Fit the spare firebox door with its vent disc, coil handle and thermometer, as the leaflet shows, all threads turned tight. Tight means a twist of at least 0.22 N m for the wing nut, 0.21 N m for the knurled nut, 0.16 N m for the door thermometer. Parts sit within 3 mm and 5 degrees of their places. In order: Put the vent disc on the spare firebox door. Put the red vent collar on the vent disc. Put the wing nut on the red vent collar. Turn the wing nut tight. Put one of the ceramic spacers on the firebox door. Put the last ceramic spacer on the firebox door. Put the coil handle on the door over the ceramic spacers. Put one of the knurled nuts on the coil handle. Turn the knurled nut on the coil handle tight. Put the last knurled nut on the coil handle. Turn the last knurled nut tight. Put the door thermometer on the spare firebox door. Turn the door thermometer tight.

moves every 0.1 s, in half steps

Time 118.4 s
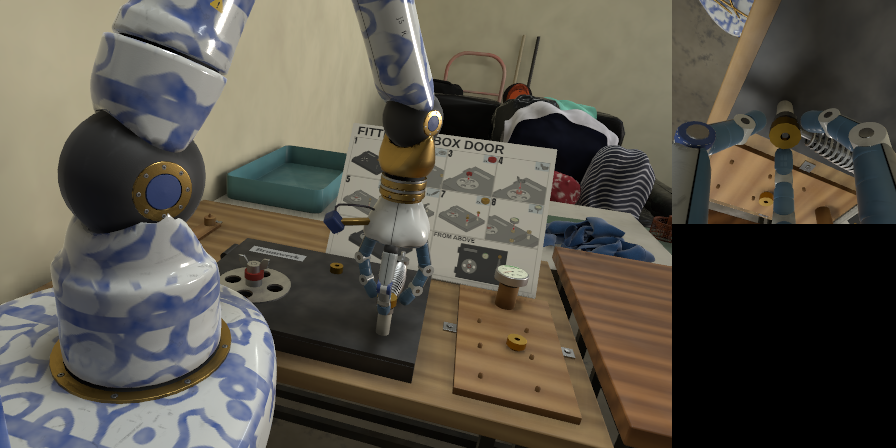C520 R522582403500600500521500598036t500473647i522513646m477513647e485453374

R500500500500464500500
hold
hold
hold
Rt500505500i497498501m506497500
R499498502
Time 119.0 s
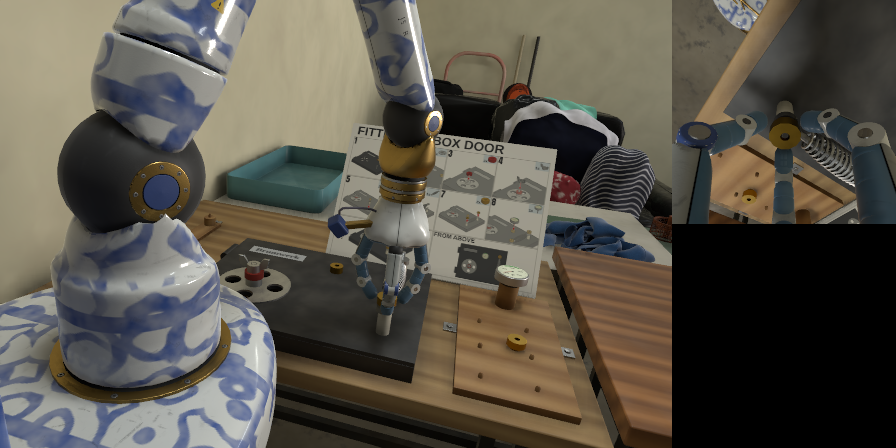C520 R522582403500600500511500599032t500476647i521512647m480512647e485453373

Rt500505500i496498500m506497499
R500500500t500505500i495497500m506497500
R500502500t500505500i495497500m502499499
R500500500498502499500t500501500i498499500m502498499
R500500500500518500500t500510495i486492492m515491492
